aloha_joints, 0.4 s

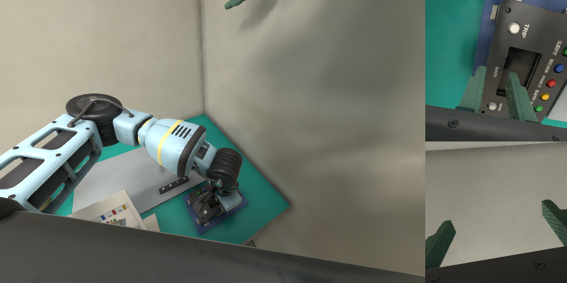R joints 161 2 -137 66 -27 19 -95, 632 53 1461, 76 56 -33, -17 -33 -93, 110. L joints 102 14 -105 116 -99 77 -129, 316 7 934, 0 0 -100, 79 61 0, 27. Torso joints 492. Base. Camera 127 11 1417, 69 10 -71, 14 -99 0
[1.782, 0.245, -1.836, 2.028, -1.722, 1.336, -2.247, 0.24, 2.812, 0.032, -2.388, 1.155, -0.465, 0.336, -1.665, 1.00, 0.492, 0.000, 0.000, 0.000]

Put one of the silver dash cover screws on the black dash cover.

[1.842, 0.424, -1.832, 2.058, -1.666, 1.334, -2.410, 0.10, 2.812, 0.031, -2.388, 1.154, -0.465, 0.337, -1.664, 1.00, 0.492, 0.000, 0.000, 0.000]
